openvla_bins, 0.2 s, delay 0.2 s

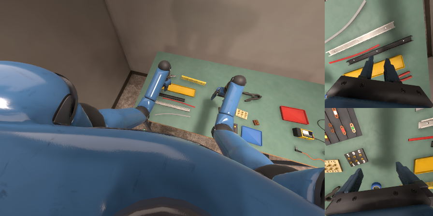R 433 -63 826, 0 39 92, -95 -28 12, 94. L 13 -158 854, 0 39 92, -65 -70 30, 32. Camera 867, 0 -39 -92

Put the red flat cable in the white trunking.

129 129 128 128 128 128 255 150 138 131 128 141 156 86
